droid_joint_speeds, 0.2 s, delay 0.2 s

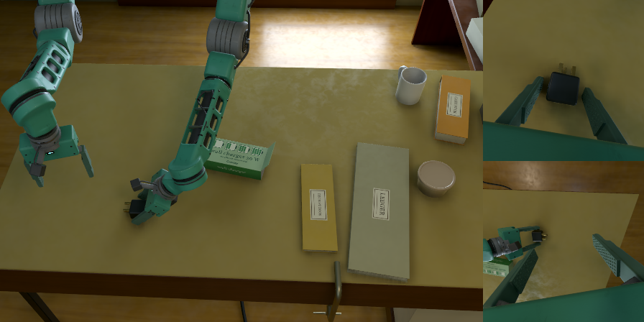R joints 6 -43 85 68 125 142 119, 390 -275 256, 0 0 -100, 0 -100 0, 104. L joints -29 0 30 45 66 -84 -66, 359 -142 16, -20 -61 -77, -95 30 0, 71. Torso joints 186. Base. Camera 1180 -17 1213, -60 12 -79, 23 97 -2

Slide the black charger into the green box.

[0.00, 0.00, 0.00, 0.00, 0.00, 0.00, 0.00, 0.00, 0.00, 0.00, 0.00, 0.00, 0.00, 0.00, 0.00, 0.63, 0.000, 0.000, 0.000, 0.00]
